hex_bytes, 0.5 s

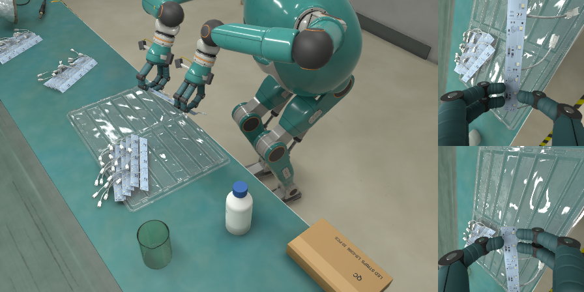R -213 760 1007, -33 87 -36, 48 48 73, 17, tips 0 -19 129, 12 15 131, -12 16 130. L -96 770 923, -35 87 -34, 46 48 75, 16, tips 0 17 128, 12 -16 130, -12 -16 130. Camera 861, 0 70 71, 100 0 0

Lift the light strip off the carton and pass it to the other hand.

7FD7FC7E879B8007F8FD580081F8078007ED7FC8007EF801800800800800800800E70800800800800800800800800800
